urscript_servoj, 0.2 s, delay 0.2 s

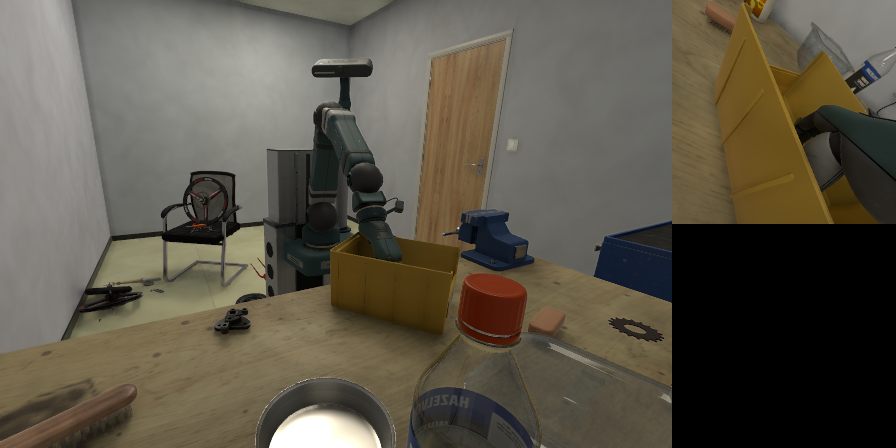R joints 20 8 111 25 2, 554 -158 25, -3 3 -100, 93 -36 -4, 53, tips 15 12 124, 21 81 125, 4 80 125. Torso joints 468. Camera 991 -598 326, -79 56 -26, 57 82 3
servoj([0.3409, 0.1470, 1.9459, 0.4441, 0.0361])
rq_move(114)
set_thumb([0.015, 0.012, 0.124])
set_index([0.021, 0.081, 0.125])
set_middle([0.004, 0.080, 0.125])
set_torso([0.468])

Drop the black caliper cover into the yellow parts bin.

servoj([0.3387, 0.1263, 1.9119, 0.4957, 0.0099])
set_thumb([0.015, 0.013, 0.124])
set_middle([0.004, 0.081, 0.125])
